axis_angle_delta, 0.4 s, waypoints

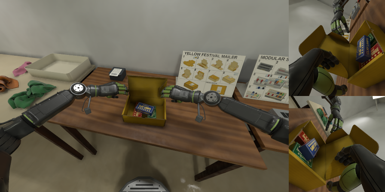R 533 -138 137, 55 33 -77, 12 88 46, 59, tips 14 10 124, 21 84 125, 5 85 125, -12 83 121, -27 86 109. L 560 138 138, 50 -40 -77, 2 89 -45, 58, tips 15 -11 125, 21 -83 125, 4 -84 125, -13 -84 122, -26 -83 111. Base. Head 0 45. Camera 104 0 588, 71 0 -71, 0 -100 0

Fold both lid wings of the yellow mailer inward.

right position: 1.0 -7.5 0.5; rotation: 0.16 0.68 0.72 5.1; gripper: 6.0; thumb: 0.0 -0.1 0.0; index: 0.0 0.0 0.0; middle: 0.0 0.0 0.0; ring: 0.0 0.0 0.0; little: 0.0 0.0 0.0
left position: 2.0 7.5 0.5; rotation: -0.11 0.75 -0.65 5.4; gripper: 5.9; thumb: 0.0 0.0 0.0; index: 0.0 0.0 0.0; middle: 0.0 -0.1 0.0; ring: 0.0 0.0 0.0; little: -0.1 -0.3 -0.1
base: 0.1 0.0 0.0
